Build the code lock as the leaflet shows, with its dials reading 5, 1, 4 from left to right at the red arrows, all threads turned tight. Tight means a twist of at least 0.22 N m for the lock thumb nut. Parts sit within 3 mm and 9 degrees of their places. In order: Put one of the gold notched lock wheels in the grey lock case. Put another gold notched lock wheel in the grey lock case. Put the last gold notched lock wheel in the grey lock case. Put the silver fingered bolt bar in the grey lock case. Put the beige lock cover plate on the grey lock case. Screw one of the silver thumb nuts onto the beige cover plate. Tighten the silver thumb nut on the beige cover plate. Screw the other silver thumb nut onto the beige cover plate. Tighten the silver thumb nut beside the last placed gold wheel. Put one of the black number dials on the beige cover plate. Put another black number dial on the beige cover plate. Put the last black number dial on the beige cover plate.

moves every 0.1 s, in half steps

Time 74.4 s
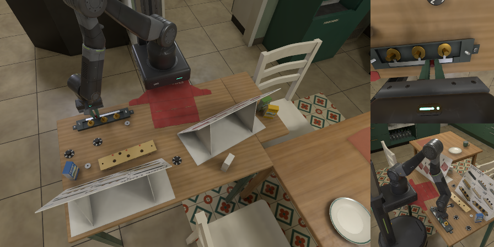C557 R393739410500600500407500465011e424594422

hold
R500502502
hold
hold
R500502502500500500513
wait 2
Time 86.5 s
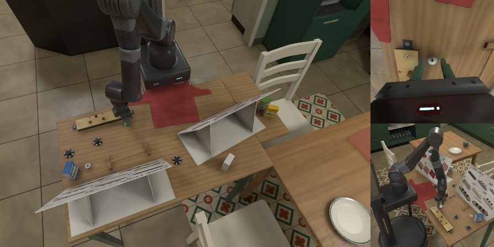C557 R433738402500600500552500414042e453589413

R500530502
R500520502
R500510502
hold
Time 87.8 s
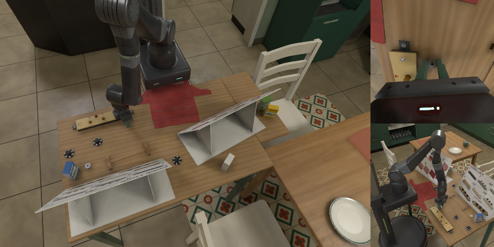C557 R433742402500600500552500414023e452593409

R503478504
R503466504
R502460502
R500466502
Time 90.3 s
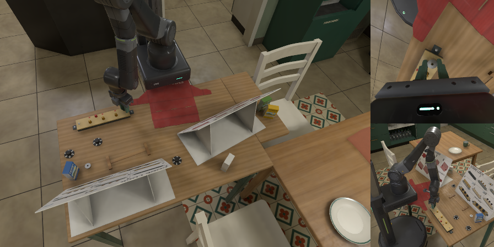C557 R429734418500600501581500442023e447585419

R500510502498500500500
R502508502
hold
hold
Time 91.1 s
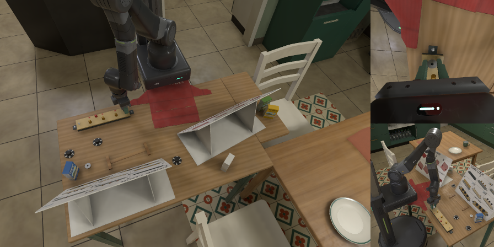C557 R429736419500600500541500409023e446587417

R502502500500614500500
R502502500500614502500
R502502500500614502500
R502502500500614500500
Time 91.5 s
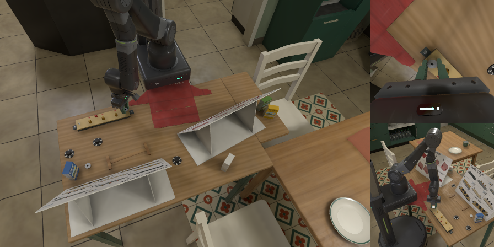C557 R429736419500600501460500408023e447587417

R502502500498614500500
R502502500498614500500
R502502500500614500500
R500502500500616500500
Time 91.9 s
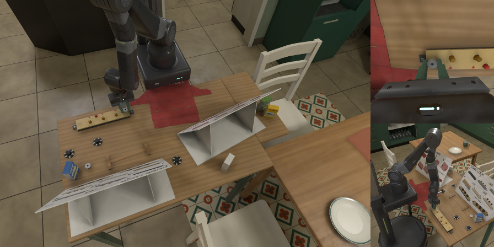C557 R429736419500600500409500459023e447587417

R500502500498614500500
R500502500498614500500
R500502500500614500500
R500502500500614500500
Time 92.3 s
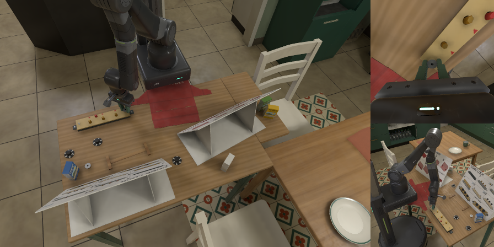C557 R429736419500600500408500540023e446587417

R500502500498614502500
R500502500500616502500
R500500500500616500500
R500500500500614500500
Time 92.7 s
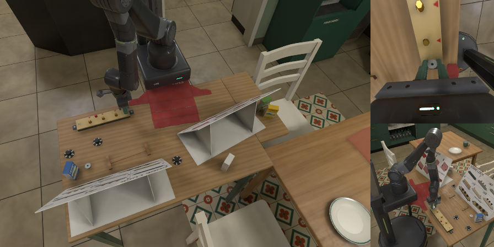C557 R429736419500600500478500598023e446587417

R500500500500614500500
R500500500498614500500
R500500500498614502500
R500500500500614502500
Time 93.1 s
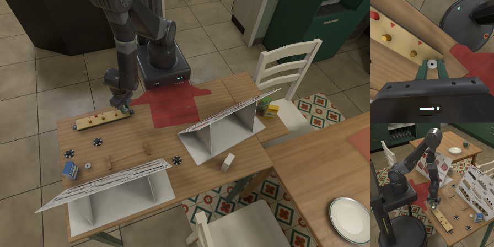C557 R429736419500600500549500587023e446587417

R500500500500612500500
R500500500498612500500
R500500500498612502500
R500500500500606500500
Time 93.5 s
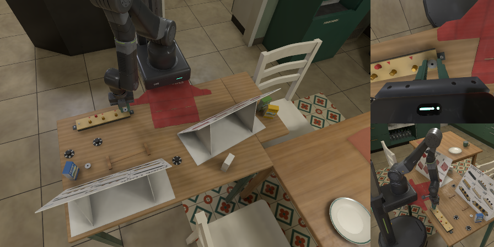C557 R429736419500600500599500512023e446587417

R500500500500566500500
R500500500500524502500
hold
hold
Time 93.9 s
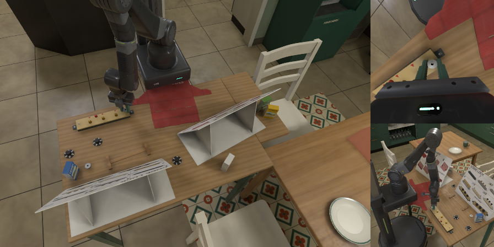C557 R429736419500600501598500482023e446587417

R500500500498500500513
hold
hold
hold
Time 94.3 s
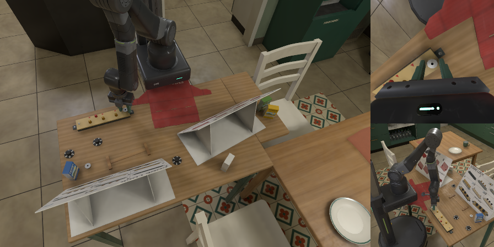C557 R429737418500600500598500482036e446587417

R503500504500490500500
R503500504500452500500
R502498502500412502500
R500498502500392502500
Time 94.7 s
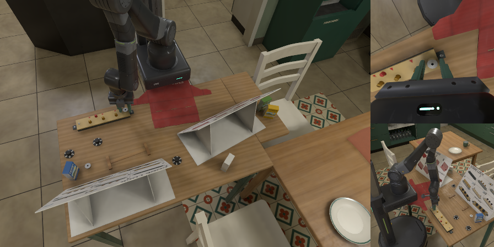C557 R429737418500600500599500515036e446587417

R502498502500386500500
R500500502500386500500
R500500502500388500500
R502500502500388500500
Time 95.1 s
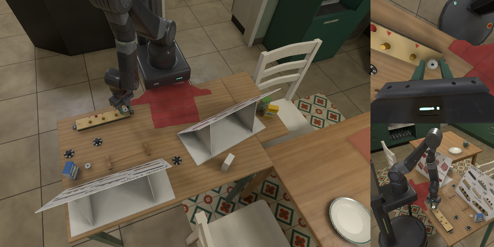C557 R429737419499600500563500578036e446587417

R502498500500386500500
R502498502502386500500
R500498502502388500500
R500500502500388500500
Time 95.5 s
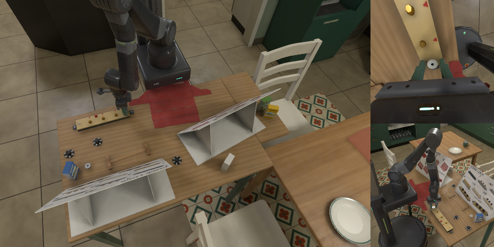C557 R429737418500600501475499597036e446587417

R500500502500386500500
R502500502500386500500
R502498502500388500500
R502498502500388500500
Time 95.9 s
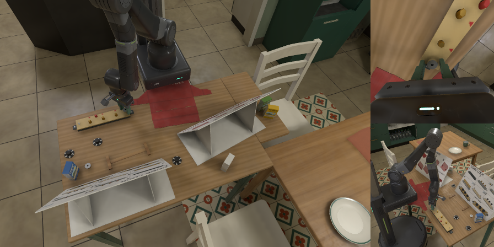C557 R429737418500600500411500546036e446587417

R500498502500386500500
R500500502500386500500
R500500502500388500500
R502498502500388500500
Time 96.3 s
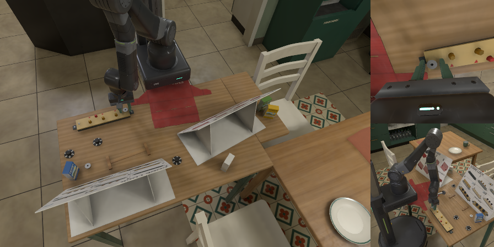C557 R429737419500600500406500465036e446587417

R502498502500386500500
R502498502500386500500
R500500502500388500500
R500500500500388500500
